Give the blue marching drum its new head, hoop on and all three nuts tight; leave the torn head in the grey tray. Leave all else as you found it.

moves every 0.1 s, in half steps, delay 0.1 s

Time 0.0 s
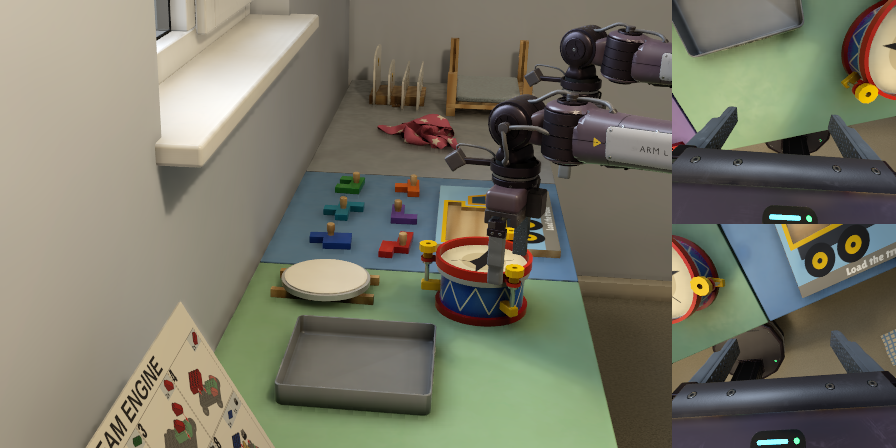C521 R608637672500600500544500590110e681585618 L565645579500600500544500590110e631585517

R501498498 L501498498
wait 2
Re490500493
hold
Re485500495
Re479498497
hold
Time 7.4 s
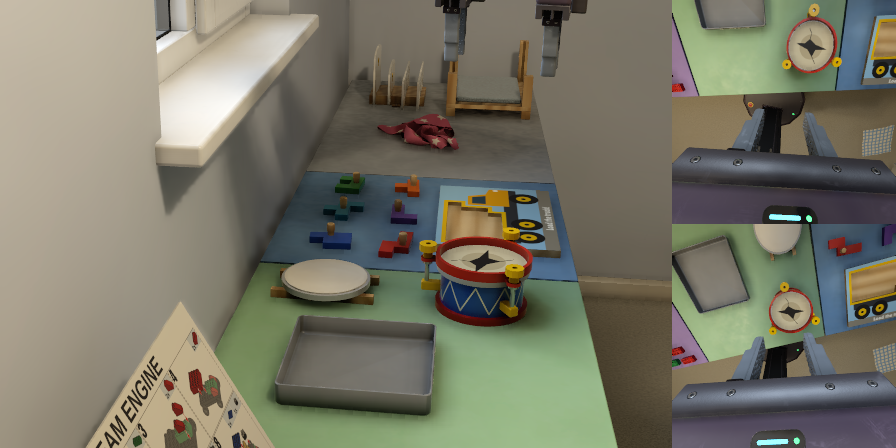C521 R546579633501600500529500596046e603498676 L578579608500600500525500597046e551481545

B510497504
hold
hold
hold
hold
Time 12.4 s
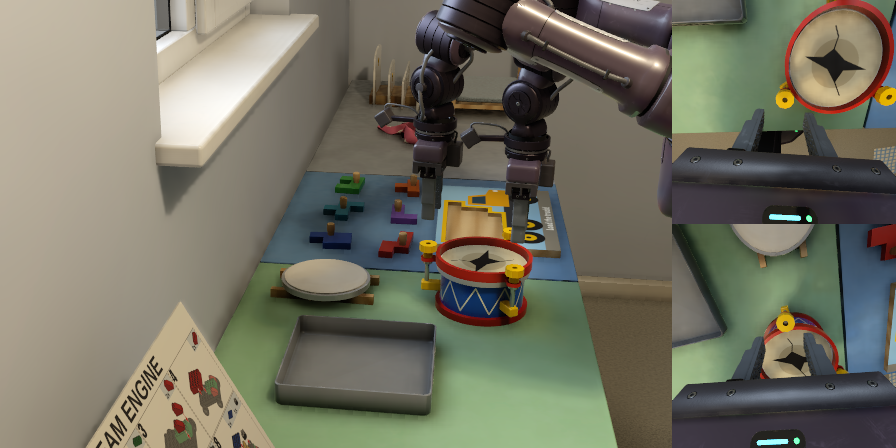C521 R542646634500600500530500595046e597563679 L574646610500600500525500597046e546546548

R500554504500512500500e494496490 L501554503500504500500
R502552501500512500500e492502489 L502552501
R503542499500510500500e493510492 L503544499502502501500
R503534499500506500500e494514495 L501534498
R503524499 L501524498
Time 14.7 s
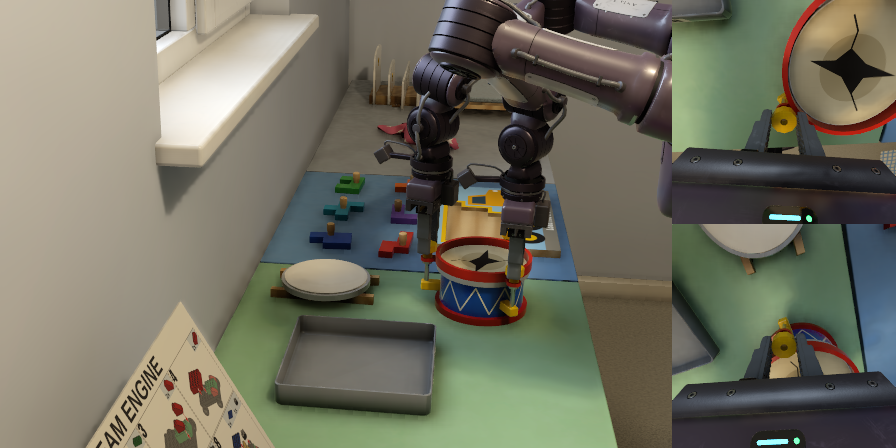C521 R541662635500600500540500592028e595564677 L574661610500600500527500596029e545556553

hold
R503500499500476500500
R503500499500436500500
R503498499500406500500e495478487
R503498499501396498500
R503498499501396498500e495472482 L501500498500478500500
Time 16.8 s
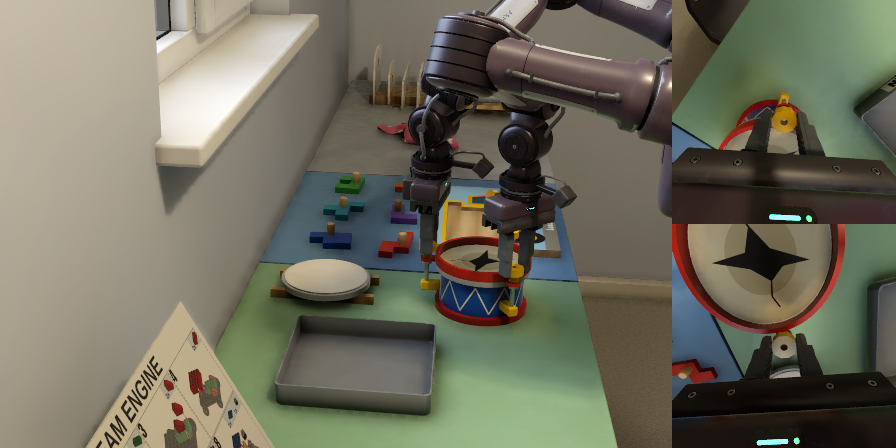C521 R541661635500600500481500402027e595552670 L574661610500600500420500440028e543562551

R500498500499398502500e497502496 L504500497500400500500
R501498498500396500500e498512504 L504500497500400500500e498504499
R500498500500396500500 L503500499500398500500e500498500
R503500499500396500500e497502496 L503500499500398500500
R503500499500396500500e497506501 L503500499500400500500e500498500
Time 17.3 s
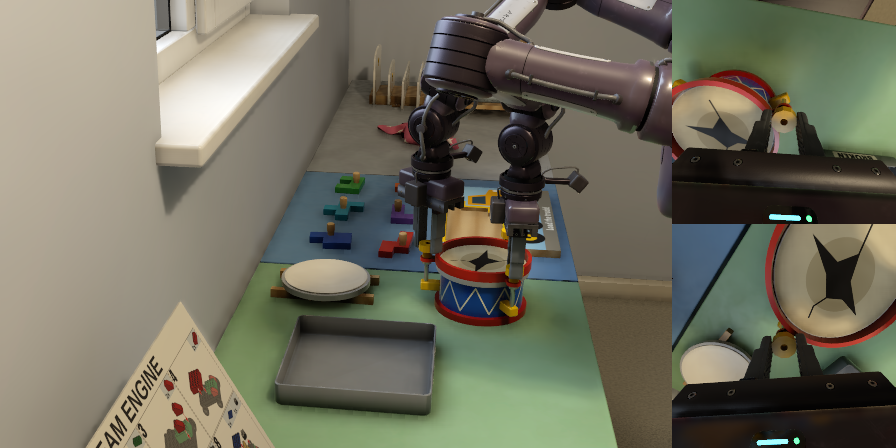C521 R541661635500600500577500436027e595551670 L574661610500600500512500401028e543563551

R501500498500396500500e496506498 L501500498500400500500
R503498499500396500500e498506499 L501500498500400500500e499502497
R503500499500396500500 L501500498500400500500e499496497
R503500499500396500500 L501500498500398500500
R503498499500398500500 L500500500500398500500e500498500
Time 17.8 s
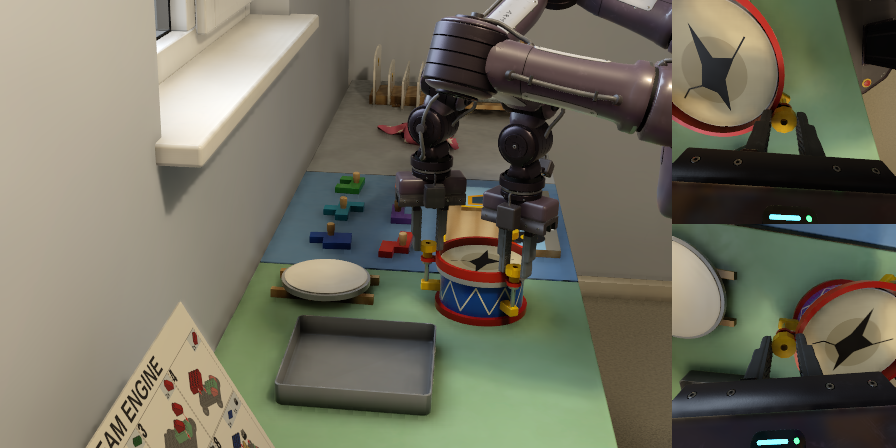C521 R541661635500600500598500519027e595551669 L574661610500600500583500444028e543562551

R503498499500420500500 L500500500500400500500e503494504
R503500499500460500500 L500500500500400500500
L500500500500400500500
L500500500500400500500e495522493
L500500500500422500500
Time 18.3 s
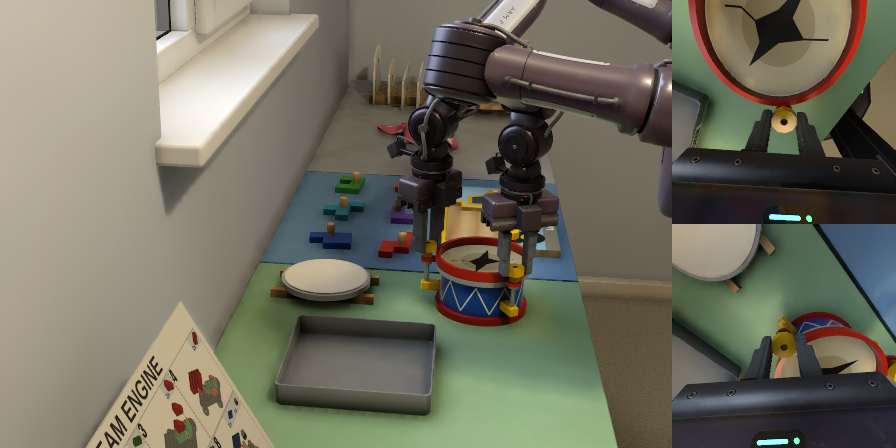C521 R541661635500600500573500569027e595546666 L574661610500600500594500534028e542565550

L500500500500462500500
hold
L500500500500498500500
hold
hold
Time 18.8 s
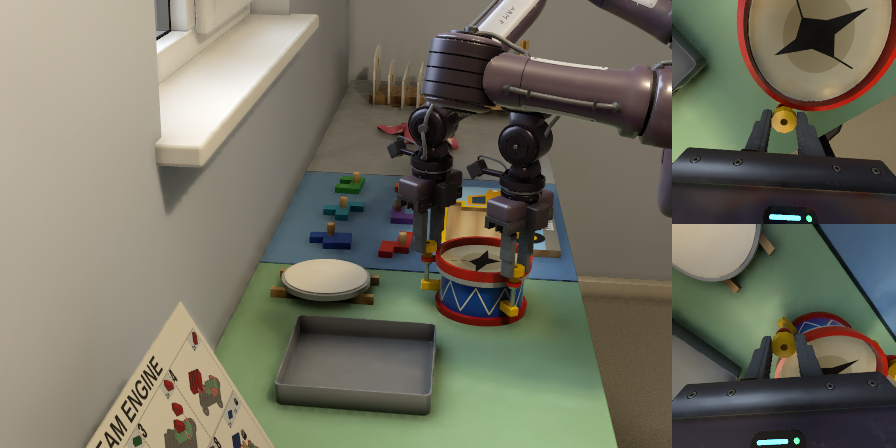C521 R541661635500600500573500569027e595546666 L574661610500600500576500565028e542567550

R504500497500500500512 L500500500500500500511
hold
hold
R503498499
hold
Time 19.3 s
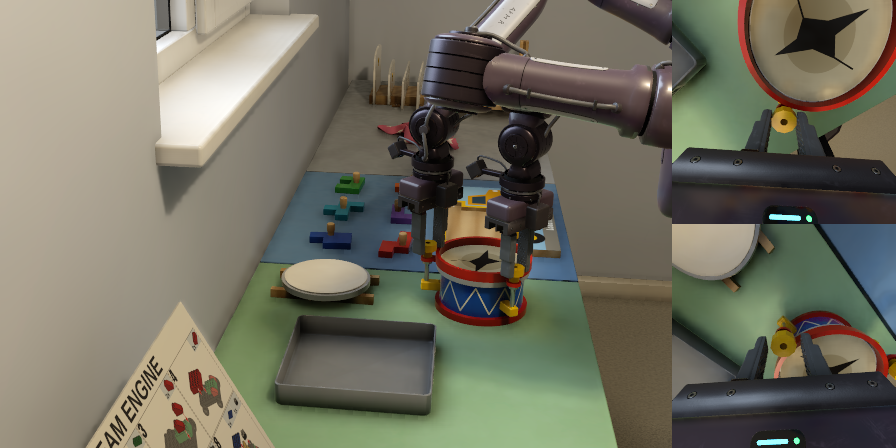C521 R541661635500600500573500569039e595546666 L574661610500600500575500566034e542567550

hold
R500498500500522500500 L503498499500526500500
R500498500500558500500 L503498499500568500500
R503498499500584500500 L503498499500598500500e505476507
R504500500500592500500 L503498499500606500500
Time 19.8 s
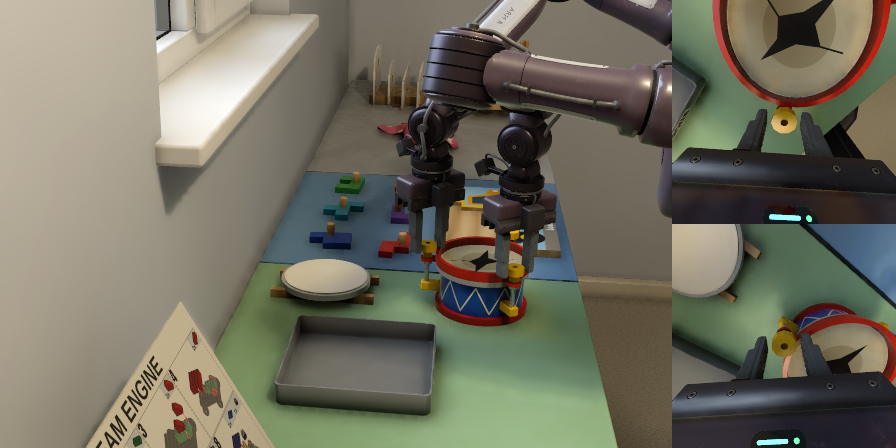C521 R541661635500600500589500545039e595548667 L574661610501600500593499537039e542566550

R502500501500590500500 L503498499500608500500
R502498501500590500500 L503500499502608501500e506472505
R501498498500592500500 L501500498500608500500
R501498498500592500500 L501498498500608500500
R503500499500592500500 L500498500500606500500e511472510
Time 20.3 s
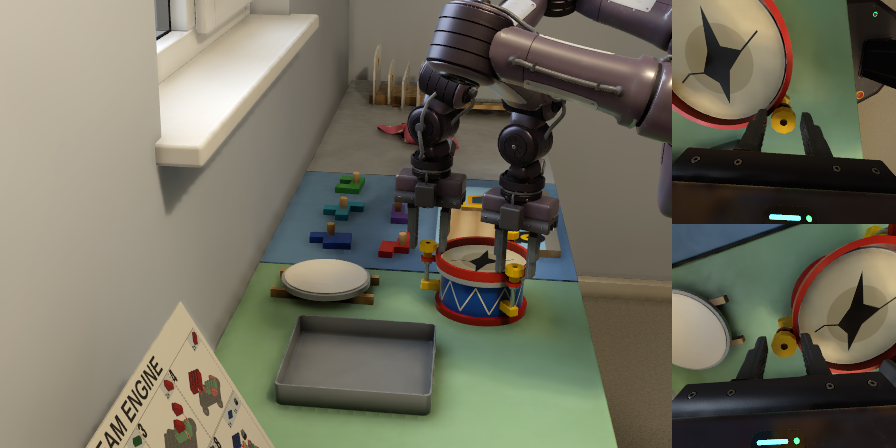C521 R541661635500600499592499461039e595555673 L574661610500600500580499440039e544558552

R503500499502592501500 L501498498500606500500
R503500499502592501500 L503498499500608500500
R503498499500592500500 L503500499500608500500e513472511
R501498498500592500500 L501500498500608500500
R501498498500590500500 L500498500500606500500
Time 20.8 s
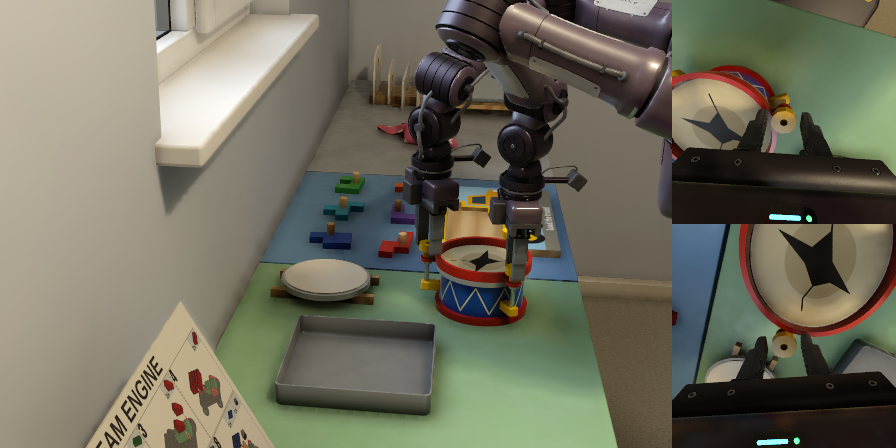C521 R541661635500600500529500404039e596562676 L574661610500600499491499400039e547550555

R503500499500590500500e498508499 L503498499500606500500e516470512
R503500499500592500500e497500496 L503498499500608500500
R503498499502592501500e497504496 L503498499501608498500
R501498498500592500500e497502496 L501500498501606498500
R501498498500592500500e497500496 L501500498500608500500
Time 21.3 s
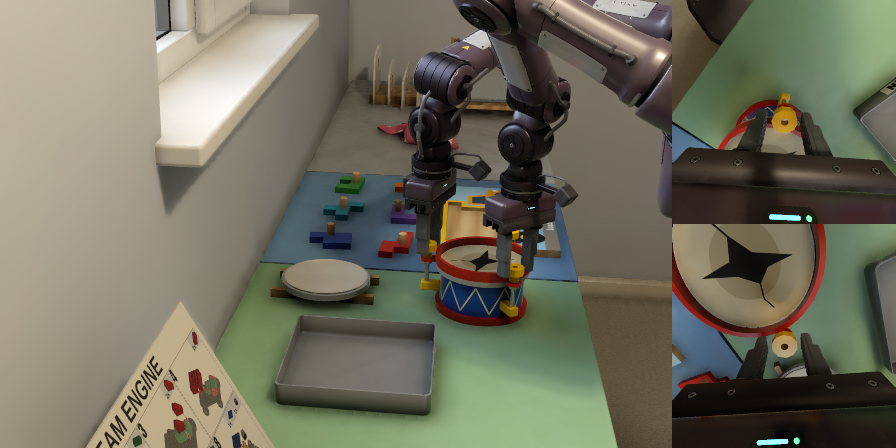C521 R541661635500600500446500416039e596565677 L574661610500600499411500455039e552542559

R501498498500592500500e496496494 L500498500502608501500
R503500499500592500500 L503498499500606500500
R503498499500592500500e497502496 L501498498500606500500
R503500499500592500500 L501500498500608500500
R501498498502592501500e496496494 L501498498500608500500
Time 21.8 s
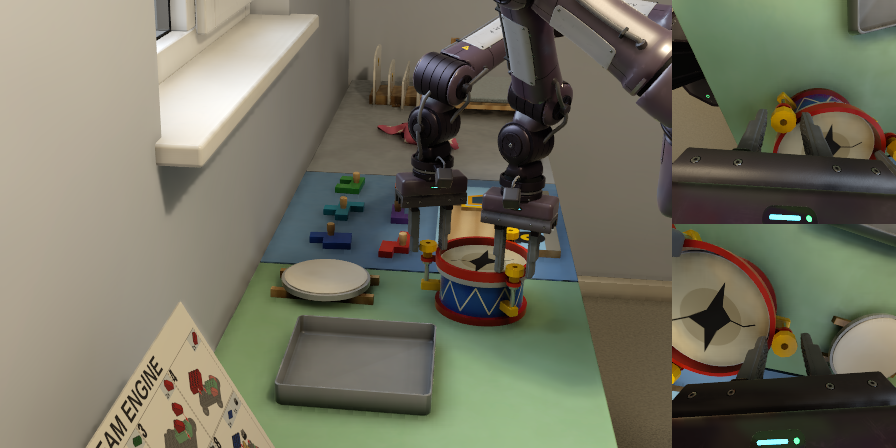C521 R541661635500600500401500488039e596565677 L574661610500600500415500552039e559535563

R503500499500592500500 L503498499500608500500e512492508
R501496498500590500500e497500496 L503498499500606500500e495504497
R503500499500570500500e496496494 L501500498500582500500
R500498500500534500500 L499500497500540500500e496504498
hold
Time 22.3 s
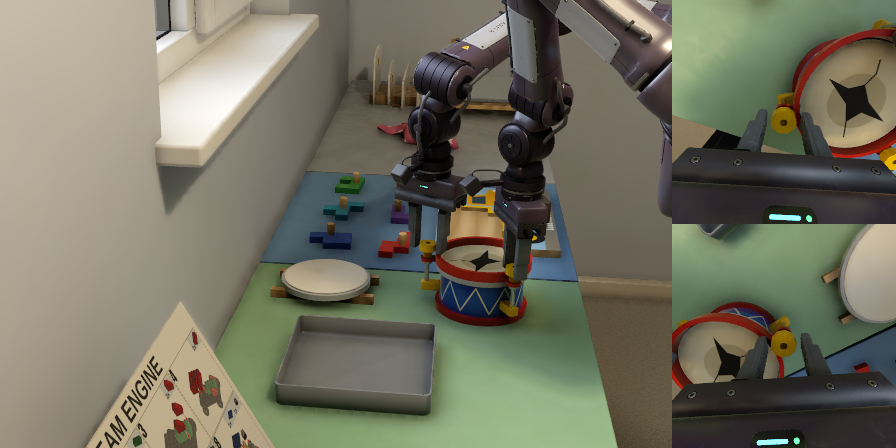C521 R541661635500600500419500558039e595564677 L574661610499600500486500599039e562532565

L503498499
hold
hold
R504498497500500500461 L501500498500500500461
hold
R501500498
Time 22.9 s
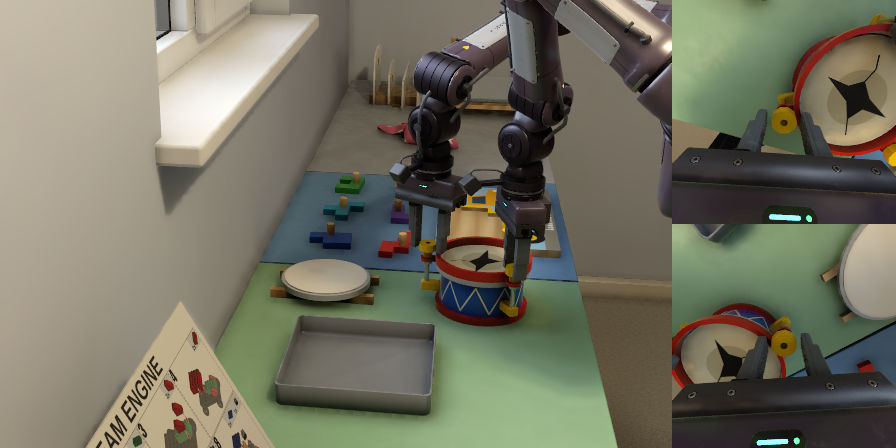C521 R541661635500600500419500559039e596564677 L574661610500600500487500599039e561532564

hold
hold
hold
R503498499500494500500 L503498499500492500500
R503498499500458500500 L503498499500454500500
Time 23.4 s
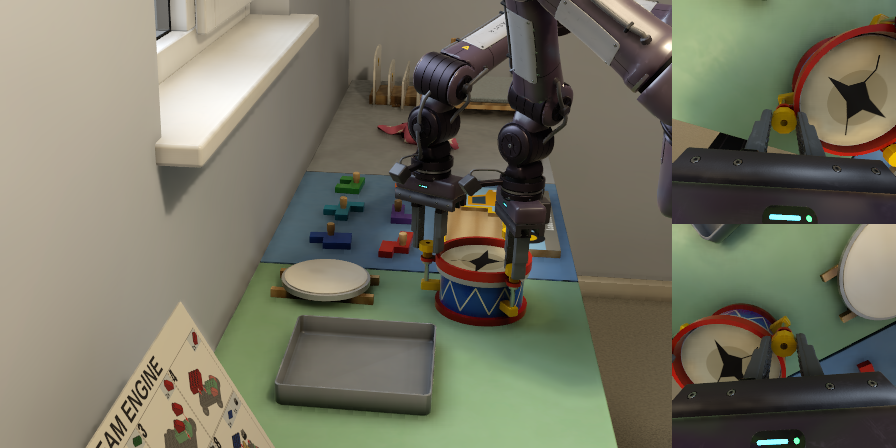C521 R541661635500600500419500559028e595565677 L574661610500600500486500599029e561533564

R503498499502420501500e495478487 L501498498500412500500
R501498498502404501500 L501498498500394500500
R501498498500400500500 L501498498500390500500
R503498499500400500500e496476485 L500498500500390500500
R503498499500402500500 L502498501500390500500
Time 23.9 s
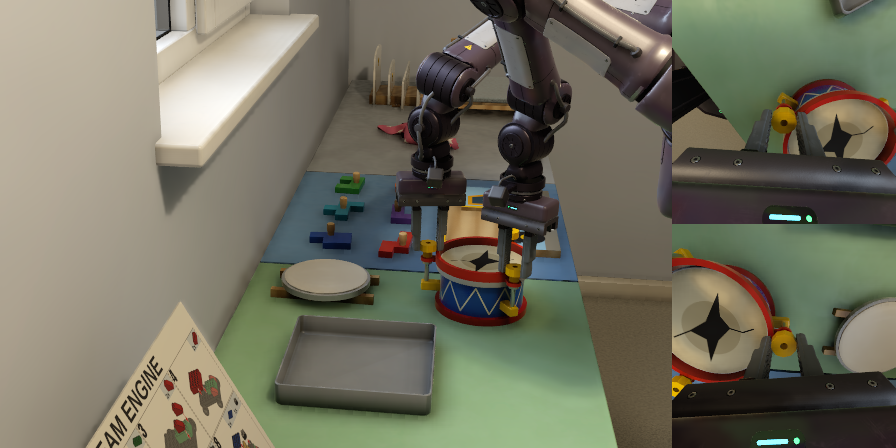C521 R541661635500600500401500485028e595559675 L574661610500600500416500554029e555538560

R503498499500400500500e496472480 L502498501502390501500e479526488
R503498499500400500500 L501498498502390501500
R503498499500400500500 L501498498500390500500
R503498499500400500500e498492490 L500498500500390500500
R503498499500402500500e499500497 L500498500500390500500
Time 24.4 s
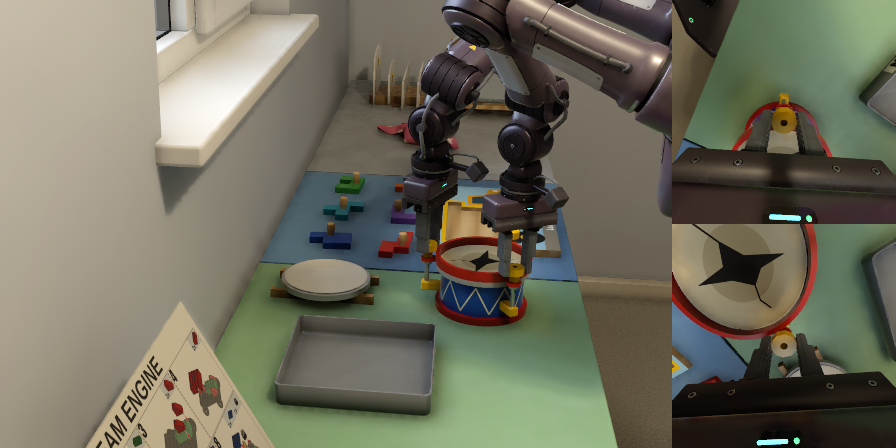C521 R541661635500600500454500411028e595552670 L574661610500600500411500455029e549546557

R504498497500402500500e497500496 L502498501500390500500
R504498497500400500500e496504498 L502498501500390500500
R504498497500400500500e499506502 L503498499500390500500
R504498497500400500500e498504499 L501498498499390502500
R503498499500400500500e498506499 L501498498499388502500
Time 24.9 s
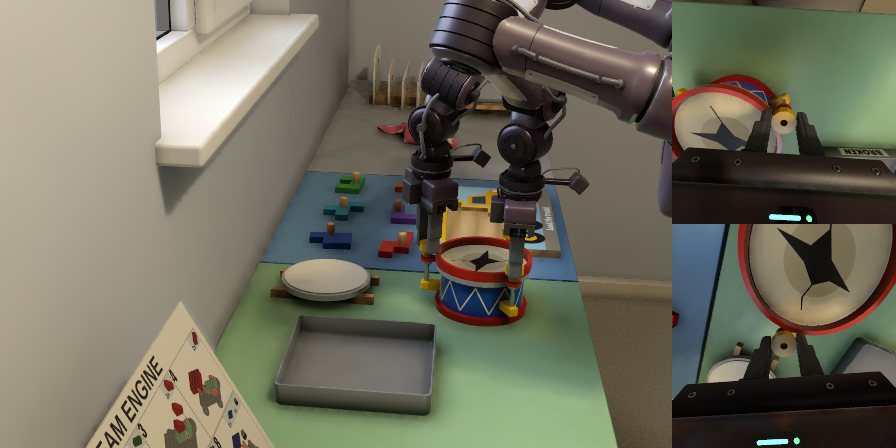C521 R541661635500600500544500410028e595551670 L574661610500600500493500400029e545555553

R503498499500400500500e497502496 L500498500500388500500e492524494
R503500499500400500500e497502496 L502498501500390500500
R503498499500400500500e498504499 L503498499500390500500
R503498499500400500500e497502496 L503498499500390500500e495522493
R503498499500400500500e497504496 L502498501500390500500e499502502
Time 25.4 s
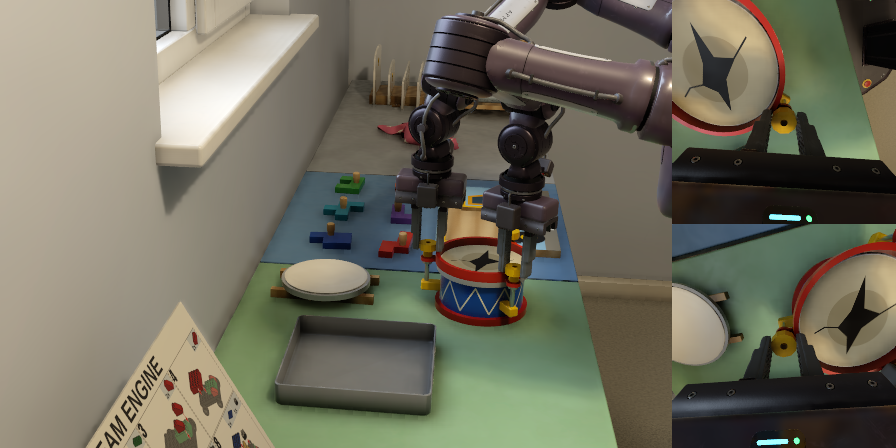C521 R541661635500600500599500483028e595551670 L574661610500600500583500445029e543562551

R502498501500400500500 L503498499500390500500
R503498499500400500500 L503498499500390500500e503496504
R503498499500408500500 L501498498500398500500e503494504
R502498501500442500500 L501498498500436500500
L501498498500476500500
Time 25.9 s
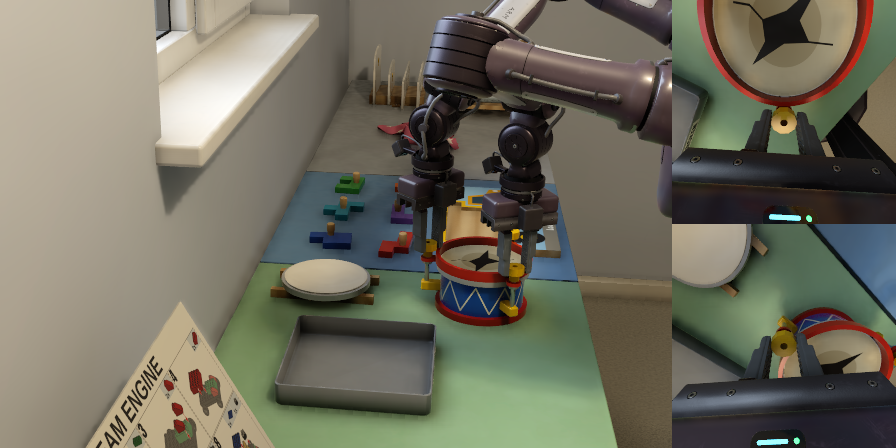C521 R541661635500600500576500566028e595548667 L574661610500600500593500537029e543562551

hold
L503498499
hold
hold
L504498500
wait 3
R501498498500500500518 L504498497500500500517
hold
hold
L503498499
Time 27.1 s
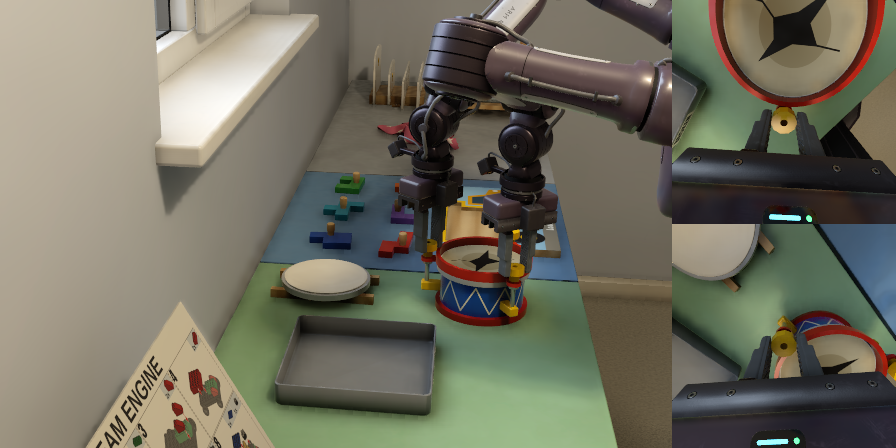C521 R541661635500600500573500568028e595547667 L574661610500600500591500542029e542563551

R503500499
hold
R503490499 L501498498500522500500
R503474499 L503498499500562500500e504482504
R505464503500524500500 L503500499500590500500
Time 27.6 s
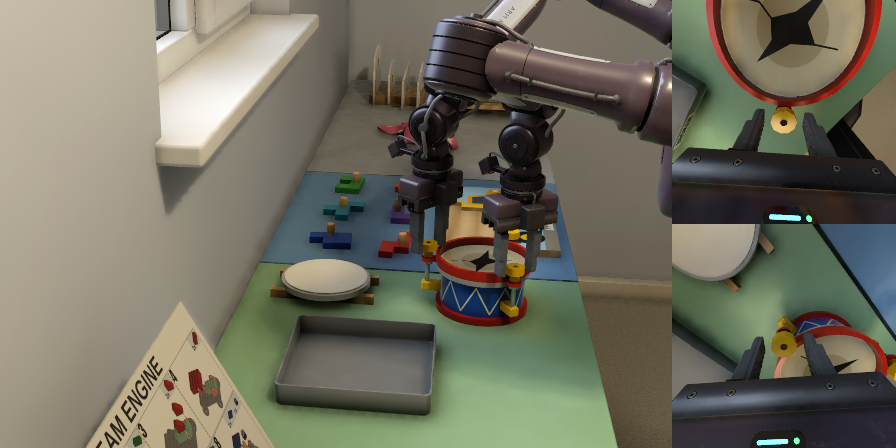C521 R541660635500600500573500568046e595547667 L574661610500600500593500536046e543562551

R512468508500568500500 L503500499500598500500
R516478512500598500500 L501498498500598500500e508474506
R521488517500608500500 L500498500500598500500
R524494519501610498500 L500498500500598500500
R525498521501608498500 L503498499500598500500e511474510
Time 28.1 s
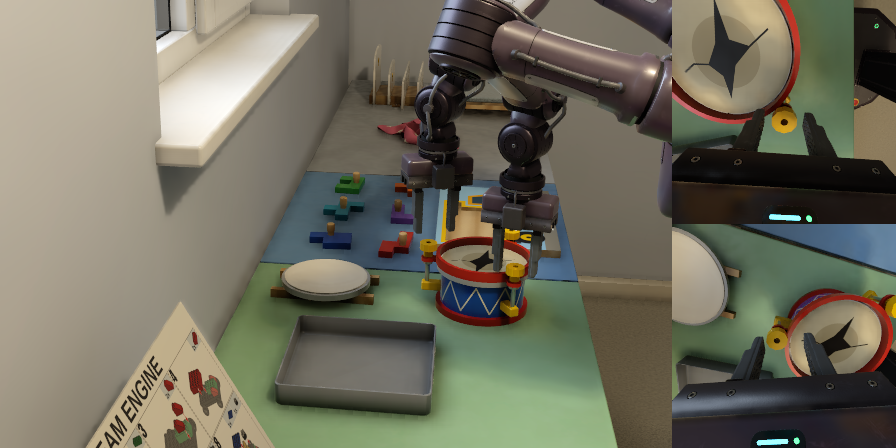C521 R544654637500600499599500511046e599547674 L574661610501600500586500449046e545555553

R524502519500608500500 L503500499500600500500
R524502519500608500500 L503500499500600500500
R523504520500608500500 L501498498502598501500e516474512
R523504520502610501500 L501498498502598501500
R524504519502610501500 L501498498500598500500
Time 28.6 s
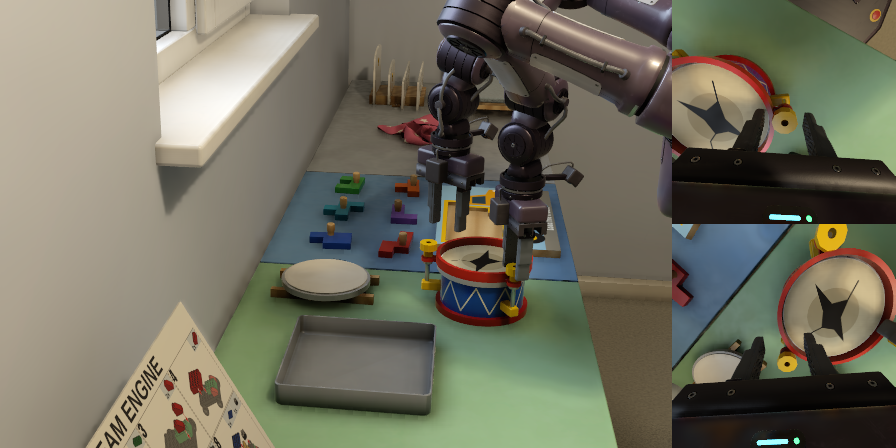C521 R550654643500600499560499420046e604554685 L574661610500600500510500401046e548548556

R527504518500608500500 L501498498500598500500e516474512
R527502518500608500500 L501498498500598500500
R527500513500608500500e517504515 L503500499500598500500
R530498511500608500500e520494514 L501500498500598500500
R529492505500610500500e517492511 L501498498500598500500
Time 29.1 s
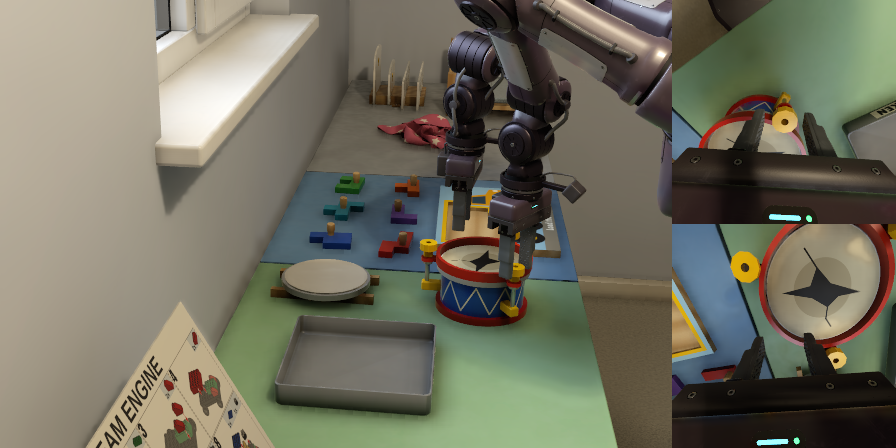C521 R557655649500600500462500407046e611560692 L574661610500600499426500433046e553541559

R530492502500610500500e517492511 L502498496500598500500
R531492500500608500500e517496511 L502498496500600500500
R533492501501608498500e514490507 L501498498501600498500
R533492501501610498500e515496510 L501500498501598498500
R532494498500610500500e518504513 L501500498500598500500
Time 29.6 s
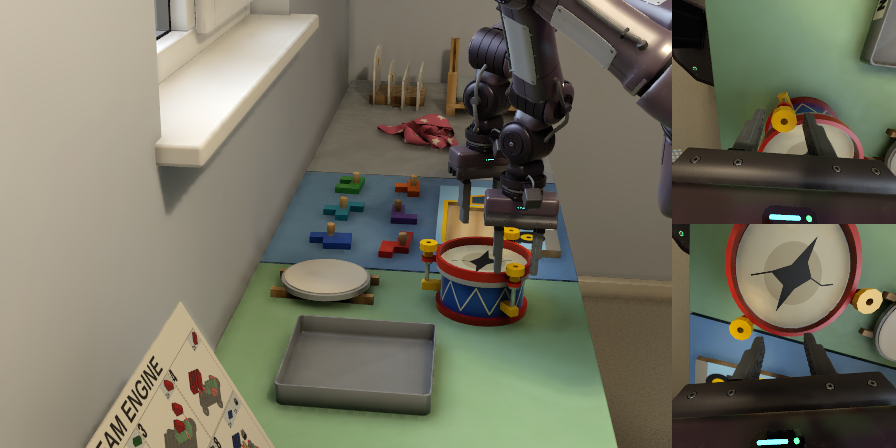C521 R565654650500600500401500485046e616557696 L574661610500600500402500520046e559534563

R532498498500610500500e515496510 L501498498500598500500e508494506
R531498500500610500500e516496508 L501498498500598500500e496502498
R531496500500608500500e518508513 L501500498500598500500e496504498
R532496498500608500500e518500509 L501500498500600500500e501500503
R532498498500610500500e517492506 L501498498500598500500e501500503
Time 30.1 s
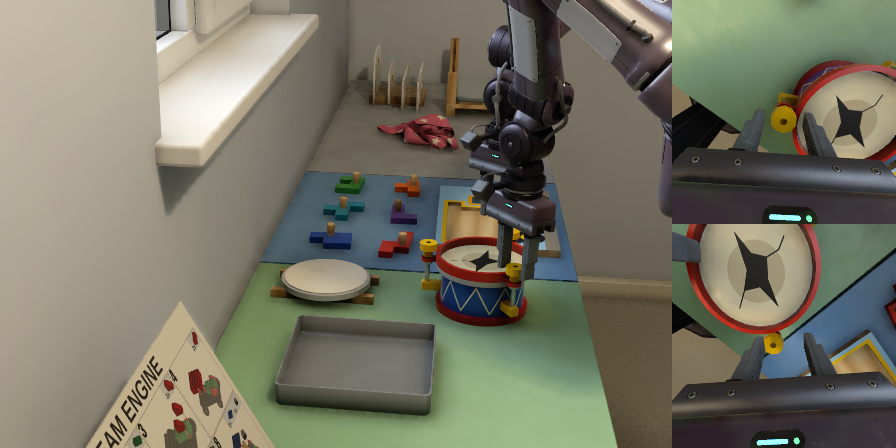C521 R574653651500600500436500577046e622558700 L574661610500600500457500590046e562532565

R525498499500584500500e513498506 L501498498500576500500
R513498497499540497500 L502498496500536500500
L501500498500508500500
R499498497500502500500 L499500497
hold
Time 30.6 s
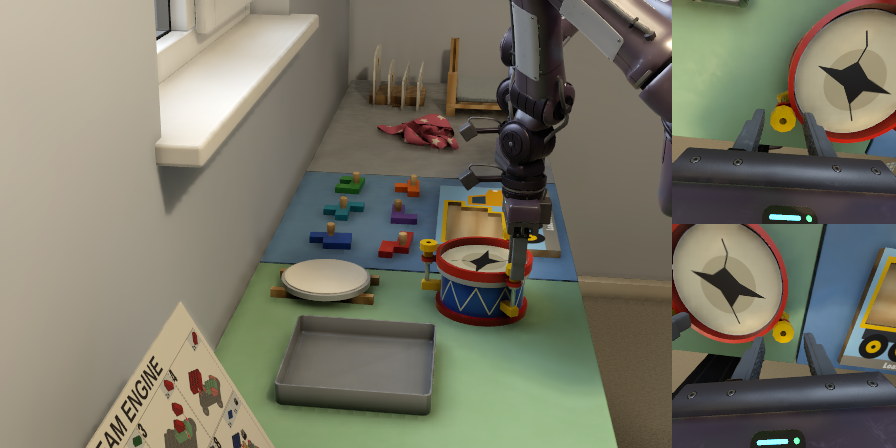C521 R579653651501600500490500600046e625557701 L574661610500600500510500600046e563531565

hold
hold
hold
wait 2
R504510497500498500500
R504522496
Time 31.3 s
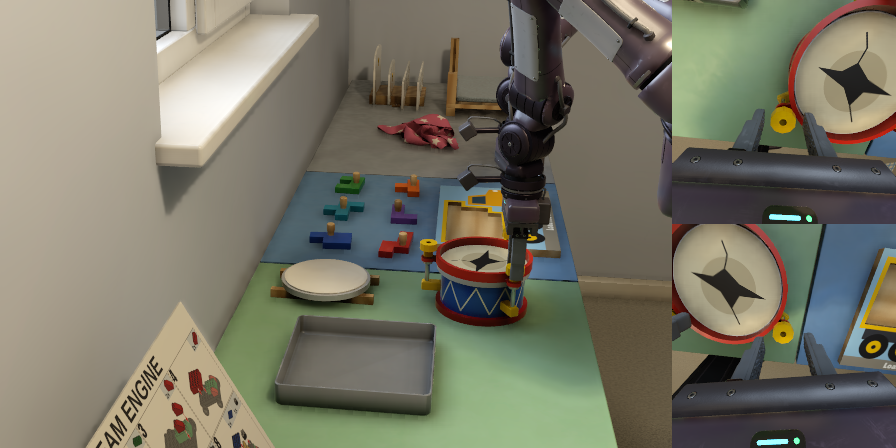C521 R579653651500600500491500600046e625557701 L574661610500600500509500600046e563531565

R504528497500498500500
R501528498
R502526496502498501500
R502518496
R504510497500500500500
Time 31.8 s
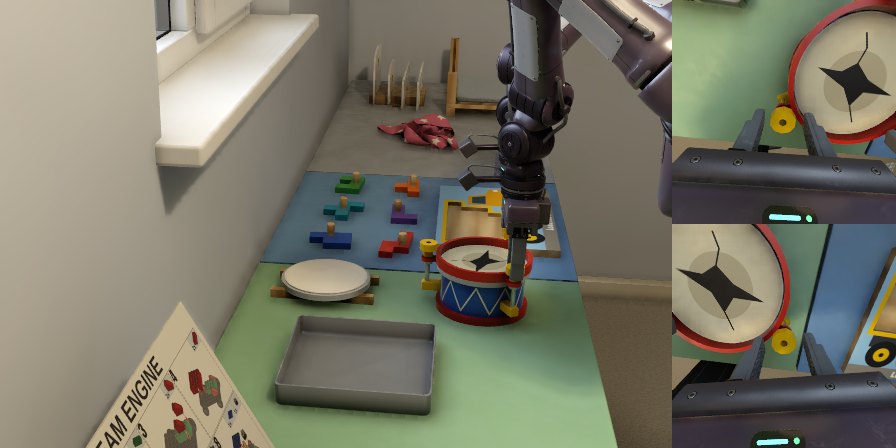C521 R579660650500600500489500599046e623561701 L574661610500600500509500600046e563531565

R501502498
hold
hold
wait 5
R499498497500500500460 L500498496502500501460
R499498497500500500460 L500498496502500501460
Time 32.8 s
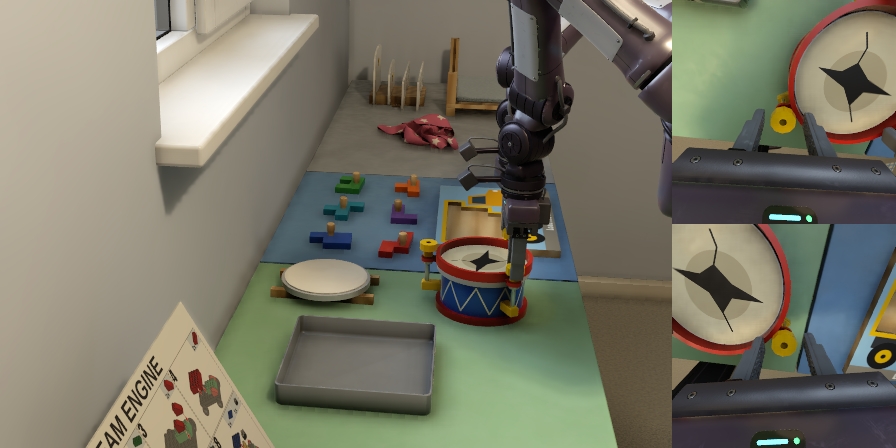C521 R579661650500600500489500599046e623561701 L574661610500600500509500600046e563531565

R502498496500500500460 L501500498500500500460
hold
R501498498500500500462
L501498498500500500469
hold
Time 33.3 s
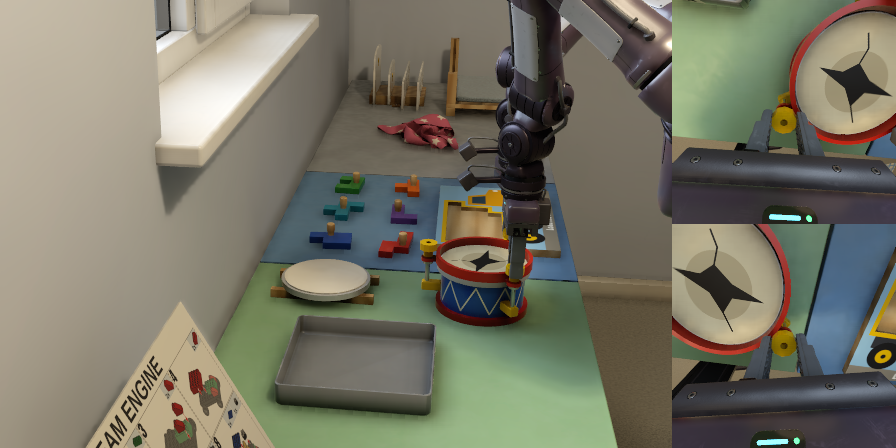C521 R579661650500600500489500599028e622561701 L574661610500600500509500600027e563531565

hold
R502498496500476500500 L501498498502476501500
R502498496500432500500e493486492 L503498499502432501500
R502498496500400500500 L501498498500402500500
R500498496500390500500 L501498498502392501500
R502498496500390500500e495484493 L501498498502390501500
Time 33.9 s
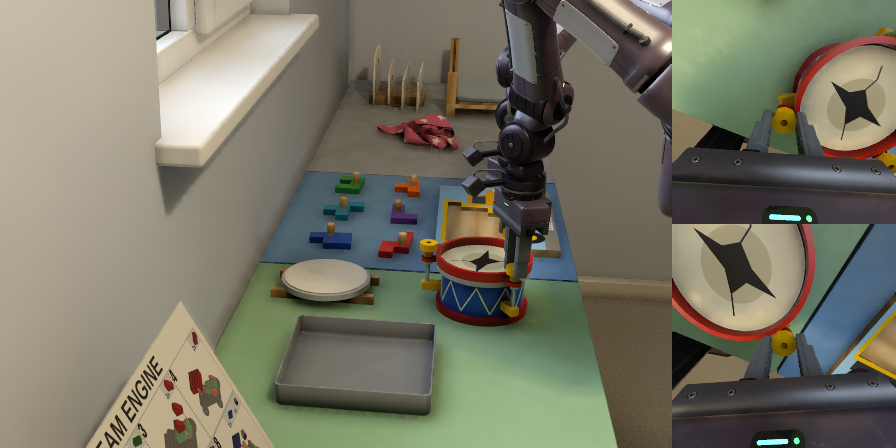C521 R579661651500600500447500585028e622559700 L574661610500600500467500594027e559534563

R502498496500392500500 L500498500502390501500
R502498496500392500500e495482493 L500498500502390501500
R502498496500390500500 L503498499502392501500
R502498496500390500500e495480491 L503498499502392501500e479526488
R502498496500390500500e500496500 L500498500502390501500
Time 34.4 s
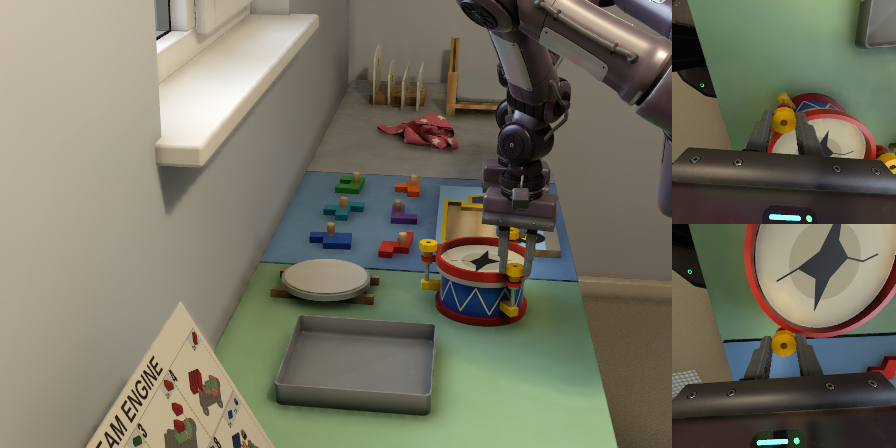C521 R579661651500600501400500499028e621555698 L574661610500600499402500520027e552542558

R502498496500392500500 L500498500502390501500
R502498496498392499500 L502498501502392501500
R502498496498390499500e501506503 L500498500501392503500
R502498496500390500500 L501498498499390502500
R502498496500392500500 L501498498499390502500e488526492
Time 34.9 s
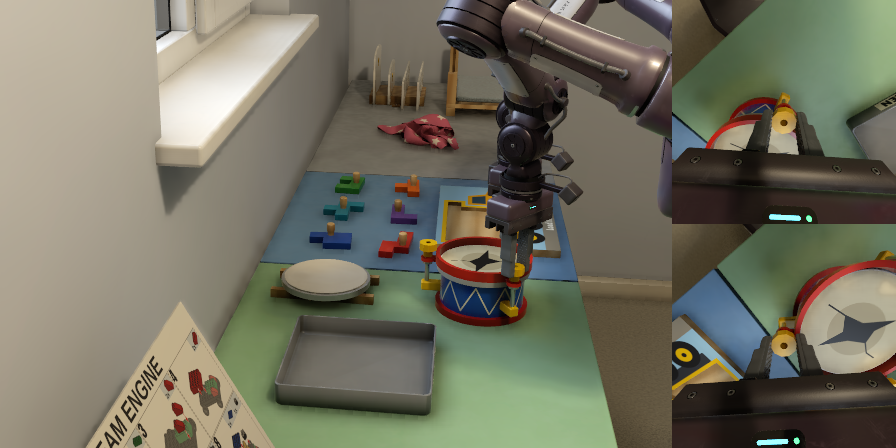C521 R579661651500600500450500413028e621554698 L574661610501600500433500426027e547550554

R502498496500390500500e496504498 L503498499499390502500
R502498496500390500500 L503498499499392502500
R502498496500392500500 L501498498499392502500
R502498496500392500500e495500497 L501498498499390502500e494526495
R502498496500390500500e499510502 L501498498499390502500
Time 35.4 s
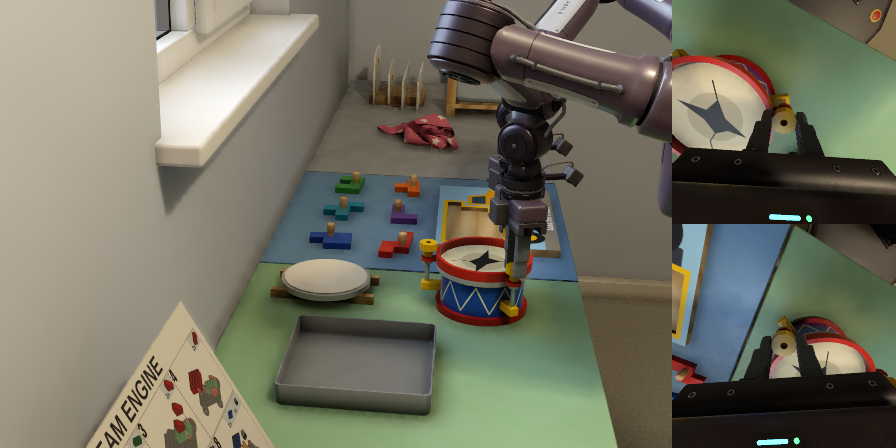C521 R579661650500600500549500413028e621553698 L574661610501600500529500404027e544558551

R501498498500390500500 L503498499500392500500
R501498498500392500500e495498497 L503498499500392500500e502506501
R501498498500392500500e497504501 L501498498500390500500e503496504
R501498498500390500500 L501498498500390500500e501506503
R501498498500390500500 L501498498500392500500e500500500
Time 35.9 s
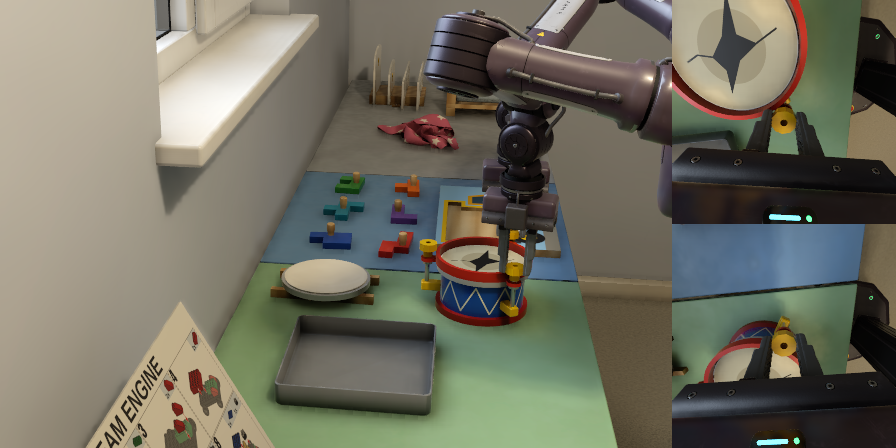C521 R579661650500600500600500497028e621553698 L574661610500600500597500477027e543562551

R502498496500392500500 L501498498500390500500e501502503
R501498498500416500500 L501498498500414500500
R501498498500458500500 L501498498500460500500
L501498498
hold
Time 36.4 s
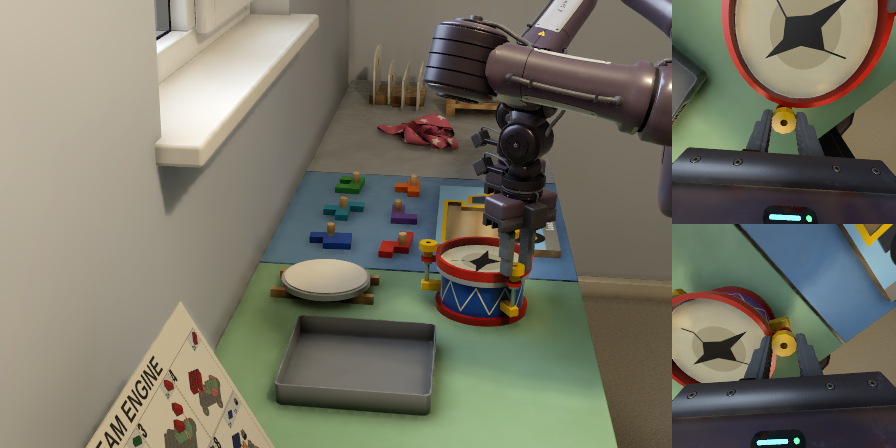C521 R579661650500600500572500569028e620550696 L574661610500600500585500553027e542563550

hold
R501498498500500500511 L503498499500500500512
hold
hold
hold
hold
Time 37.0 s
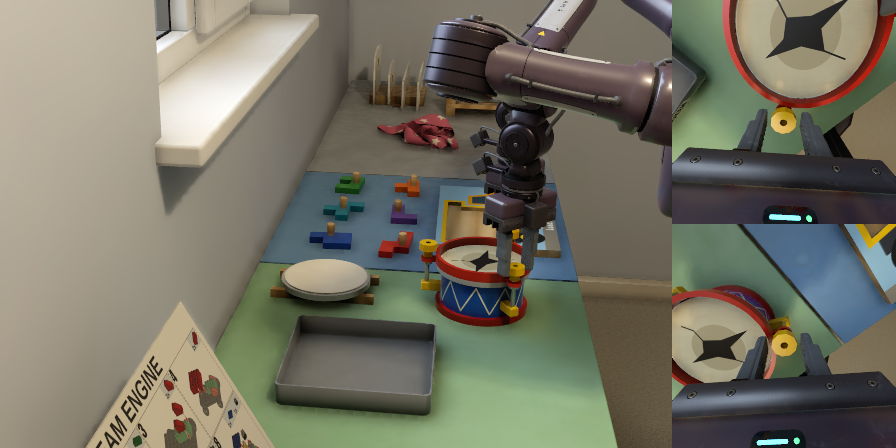C521 R579661650500600499572500570039e620550696 L574661610500600500585500553039e542563551

hold
R502500496500524500500 L502500496500522500500
R502500496500566500500 L502500496501562498500e504484502
R503498499502594501500 L501498498501590498500
R503498499502604501500 L501498498500598500500
R501498498500604500500 L501500498500600500500e507476508
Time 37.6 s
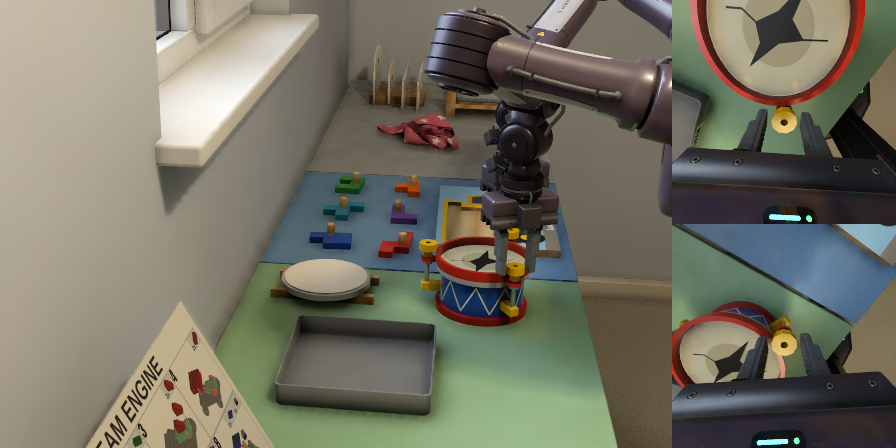C521 R579661650500600500594500534039e621552697 L574661610501600500599499516039e543560551

R501500498500604500500 L501500498500600500500
R501500498500604500500 L501498498502600501500
R501498498500604500500e502514505 L502498496500600500500e512472508
R502498496500604500500 L501498498500600500500
R501498498500604500500 L501498498500600500500
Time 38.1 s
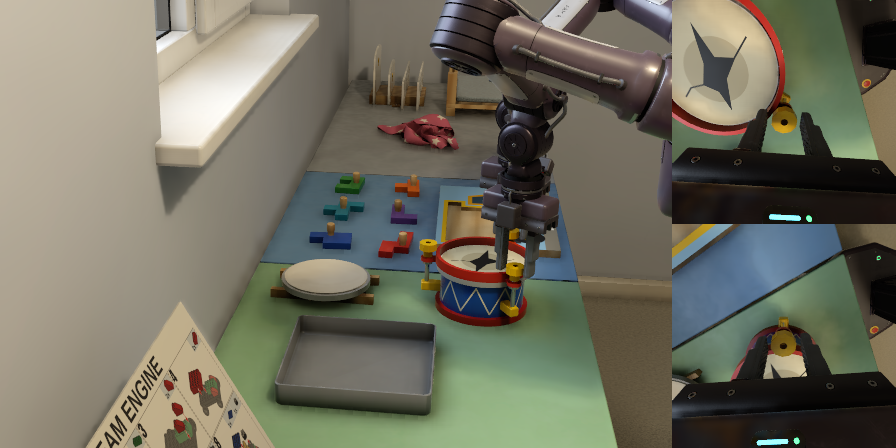C521 R579661650500600500581500441039e622557700 L574661610500600500571500429039e545554553

R501498498500602500500 L502498496500600500500e513474511
R501498498500602500500 L501500498500600500500
R501498498502604501500e499512502 L501500498500598500500
R501500498502604501500 L501498498501598498500e517472511
R502498496500604500500 L501498498501600498500
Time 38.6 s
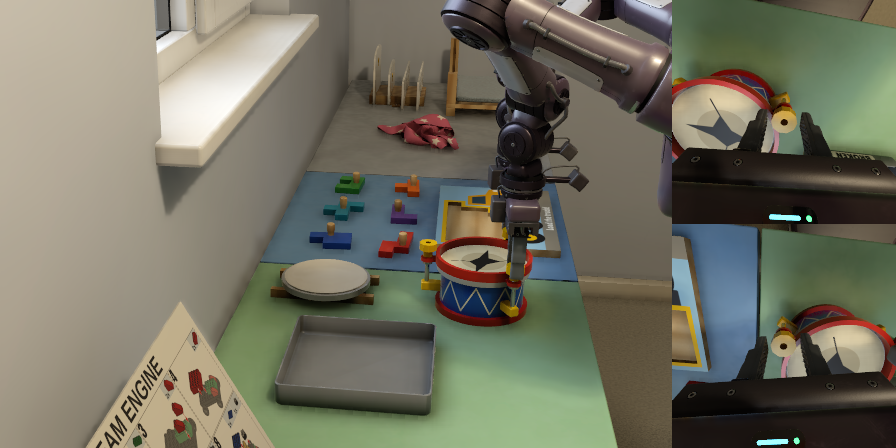C521 R579661650500600500496500400039e623562701 L574661610500600499484499401039e549547556

R502498496500604500500 L501498498502600501500
R501500498500604500500 L501500498502600501500
R501500498500604500500e499510502 L499498497500598500500e522474513
R501498498500604500500 L502498496500600500500
R501498498500602500500e494496495 L502498496500600500500
